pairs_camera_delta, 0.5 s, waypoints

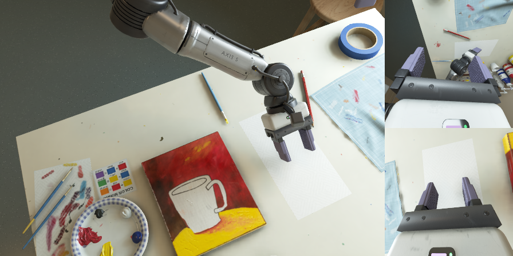R 241 51 854, 36 91 18, -91 39 -14, 53. L 329 -293 750, 3 52 85, 18 83 -52, 94. Camera 831, -7 -48 -88

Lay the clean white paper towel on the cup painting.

R: position x=+4 y=+8 z=+16 rotation rx=+0.1 ry=+0.3 rz=+0.6 | L: position x=+0 y=+0 z=+0
